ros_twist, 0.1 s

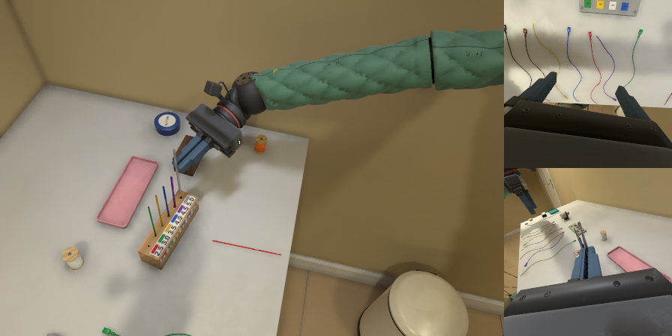R 793 -471 159, 33 91 -26, 94 -34 0, 4. L 680 -41 184, 0 0 -100, 0 -100 0, 110. Camera 539 -90 753, 17 -58 -80, -93 -37 7

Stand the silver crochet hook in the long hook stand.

right_twist: {linear: {x: 0.004, y: 0.000, z: -0.027}, angular: {x: 0.00, y: 0.00, z: 0.00}}
right_gripper: {position: 0.000}
left_twist: {linear: {x: 0.000, y: 0.000, z: 0.000}, angular: {x: 0.00, y: 0.00, z: 0.00}}
left_gripper: {position: 0.110}
